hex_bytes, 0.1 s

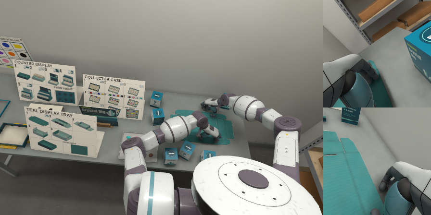R 479 1260 868, 6 98 -17, -58 17 80, 32, tips 23 22 136, 24 94 138, 8 54 93. L 446 1247 632, 1 100 1, -100 1 7, 87, tips 21 -4 153, 30 -112 155, 6 -111 154. Base. Camera 1269, 8 81 58, 100 -9 0

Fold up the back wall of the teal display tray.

7F38007FE800800800BBB800800800800800800800800800800800800800800800474800800800800800800800800800800800800
